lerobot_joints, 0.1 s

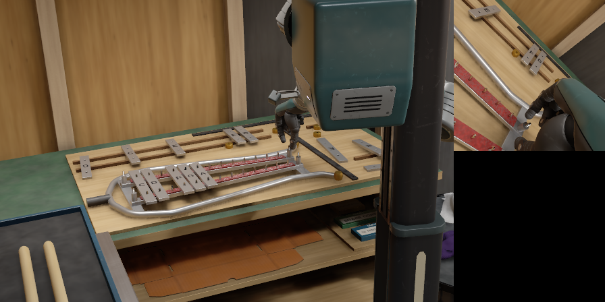R joints -55 -11 62 138 22 -59 27, 49 -470 82, -1 -9 -100, 35 -93 8, 15, tips 15 26 124, 16 69 125, 6 43 74, -10 40 66, -22 39 60. Torso joints 775. Base. Camera 329 1115 692, -7 -93 -37, -99 10 -5
{"j1.pos": -54.6, "j2.pos": -10.9, "j3.pos": 61.7, "j4.pos": 137.9, "j5.pos": 22.1, "j6.pos": -58.7, "j7.pos": 26.8, "grip.pos": 16, "thumb_x.pos": 15.0, "thumb_y.pos": 25.6, "thumb_z.pos": 124.1, "index_x.pos": 15.6, "index_y.pos": 68.5, "index_z.pos": 124.9, "middle_x.pos": 6.1, "middle_y.pos": 43.3, "middle_z.pos": 73.6, "ring_x.pos": -9.9, "ring_y.pos": 40.2, "ring_z.pos": 66.2, "little_x.pos": -21.5, "little_y.pos": 39.2, "little_z.pos": 59.9, "t1.pos": 775.4, "forward.pos": 0.0, "left.pos": 0.0, "turn_left.pos": 0.0}

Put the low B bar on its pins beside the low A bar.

{"j1.pos": -55.3, "j2.pos": -10.1, "j3.pos": 61.4, "j4.pos": 137.6, "j5.pos": 12.6, "j6.pos": -66.2, "j7.pos": 44.7, "grip.pos": 16, "thumb_x.pos": 15.2, "thumb_y.pos": 26.1, "thumb_z.pos": 124.2, "index_x.pos": 15.5, "index_y.pos": 67.3, "index_z.pos": 124.9, "middle_x.pos": 5.8, "middle_y.pos": 43.2, "middle_z.pos": 73.4, "ring_x.pos": -9.9, "ring_y.pos": 40.3, "ring_z.pos": 65.6, "little_x.pos": -21.4, "little_y.pos": 39.2, "little_z.pos": 60.0, "t1.pos": 775.8, "forward.pos": 0.0, "left.pos": 0.0, "turn_left.pos": 0.0}
